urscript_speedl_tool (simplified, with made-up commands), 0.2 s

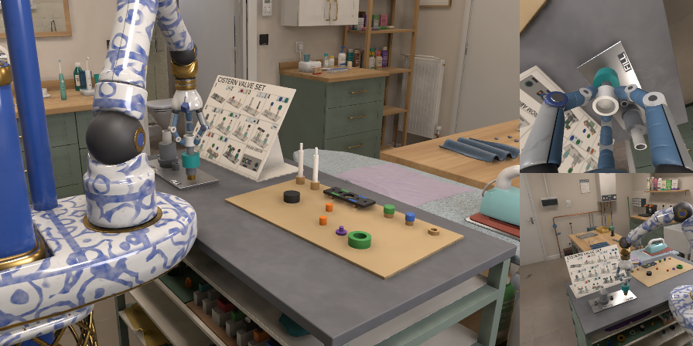R -204 369 1407, 2 100 3, -90 0 43, 29, tips 0 -22 146, 18 11 145, -20 12 146. Base. Camera 503, 0 32 95, 100 0 0

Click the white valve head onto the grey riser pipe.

speedl(in_tool([0.001, 0.001, 0.016, 0.00, 0.00, 0.00]), a=5)
rq_move(233)
set_thumb([0.000, 0.000, 0.000])
set_index([0.000, 0.000, 0.000])
set_middle([0.000, 0.000, 0.000])
set_base([0.000, 0.000, 0.00])
